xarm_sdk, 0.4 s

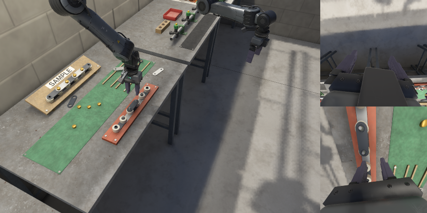R 149 -372 931, 0 -1 -100, -91 -42 0, 39. L 526 185 1041, 0 0 -100, 0 -100 0, 94. Base. Camera 831 -975 1726, -45 54 -71, 76 65 2
right.set_servo_cartesian([148.6, -372.1, 930.9, 180.0, -0.5, -65.4])
right.set_gripper_position(357)
left.set_servo_cartesian([526.0, 185.3, 1041.1, 180.0, 0.0, 0.0])
left.set_gripper_position(850)
base.move(0.0, 0.0, 0.0)

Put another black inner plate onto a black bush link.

right.set_servo_cartesian([93.9, -311.8, 926.1, 179.9, -0.5, -49.2])
left.set_servo_cartesian([525.7, 185.3, 1041.1, 180.0, 0.0, 0.0])
base.move(0.1, 0.1, 0.0)
